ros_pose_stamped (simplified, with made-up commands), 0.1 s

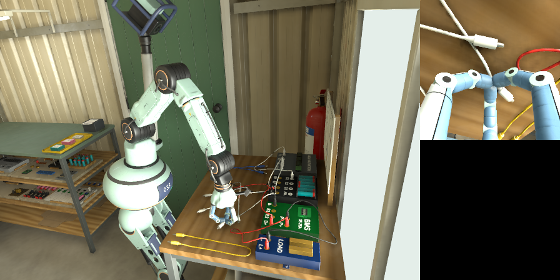R 435 -209 12, -1 0 -100, -5 -100 0, 0, tips 0 -4 133, 9 6 133, -7 5 132. Base. Camera 714 -1019 711, -33 86 -39, 94 32 -9
pose: {position: {x: 0.4350, y: -0.2093, z: 0.0118}, orientation: {x: -1.000, y: 0.026, z: 0.003, w: 0.002}}
gripper: {position: 0.0000}
thumb: {thumb_x: 0.0000, thumb_y: -0.0042, thumb_z: 0.1332}
index: {index_x: 0.0094, index_y: 0.0062, index_z: 0.1327}
middle: {middle_x: -0.0072, middle_y: 0.0046, middle_z: 0.1321}
base: {forward: 0.0000, left: 0.0000, turn_left: 0.000}

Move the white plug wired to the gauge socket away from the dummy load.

pose: {position: {x: 0.4277, y: -0.1996, z: 0.0288}, orientation: {x: -0.999, y: 0.048, z: 0.003, w: 0.002}}
gripper: {position: 0.0003}
thumb: {thumb_x: 0.0000, thumb_y: 0.0014, thumb_z: 0.1291}
index: {index_x: 0.0022, index_y: 0.0015, index_z: 0.1275}
middle: {middle_x: -0.0019, middle_y: 0.0008, middle_z: 0.1280}
base: {forward: -0.0002, left: -0.0001, turn_left: 0.000}
